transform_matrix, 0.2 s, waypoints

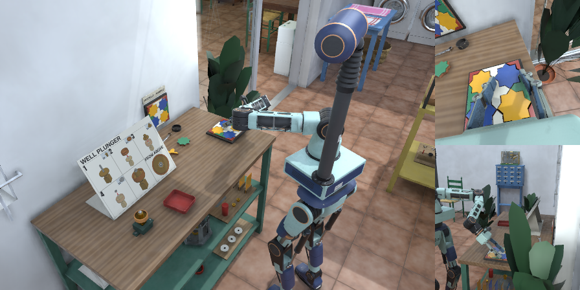R 671 7 47, 69 25 -68, 33 -94 -2, 64. Base. Camera -627 1073 1153, 64 -48 -61, -60 -80 0
matrix: 0.645 0.330 0.689 0.671 0.213 -0.944 0.253 0.007 0.734 -0.016 -0.679 0.047; gripper: 0.064
base: 0.000 0.000 0.000

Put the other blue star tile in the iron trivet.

matrix: 0.644 0.321 0.694 0.670 0.216 -0.947 0.238 0.007 0.734 -0.004 -0.679 0.048
base: 0.000 0.001 0.000
